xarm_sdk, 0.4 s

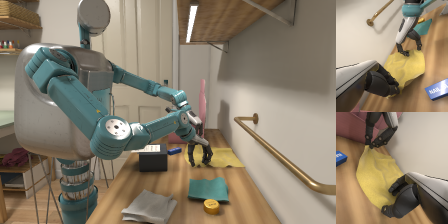R 561 -54 16, 3 1 -100, 88 47 3, 39, tips 15 20 125, 21 74 125, 4 74 125. L 551 114 62, 1 -1 -100, -82 57 -2, 0, tips 15 -37 126, 22 -49 125, 4 -50 126. Base. Camera 481 -845 378, -6 98 -19, 100 6 0
right.set_servo_cartesian([560.8, -53.6, 15.9, 178.2, 0.1, 118.1])
right.set_gripper_position(344)
right.move_thumb(14.7, 19.7, 124.5)
right.move_index(21.2, 73.6, 125.5)
right.move_middle(4.2, 73.6, 125.2)
left.set_servo_cartesian([550.6, 114.3, 62.2, -179.1, 0.2, -125.1])
left.set_gripper_position(0)
left.move_thumb(14.9, -36.9, 126.0)
left.move_index(22.0, -49.3, 125.3)
left.move_middle(3.9, -50.3, 126.5)
base.move(0.0, 0.0, 0.0)

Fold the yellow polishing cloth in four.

right.set_servo_cartesian([560.5, -53.9, 13.2, 178.2, 0.1, 118.1])
right.set_gripper_position(197)
right.move_thumb(15.5, 28.1, 124.6)
right.move_index(21.2, 64.5, 125.5)
right.move_middle(4.3, 64.5, 125.2)
left.set_servo_cartesian([550.8, 114.2, 62.1, -179.1, 0.2, -125.1])
left.move_thumb(15.8, -52.2, 121.2)
left.move_index(20.7, -42.2, 123.2)
left.move_middle(4.4, -44.4, 123.6)
base.move(0.0, -0.1, 0.0)
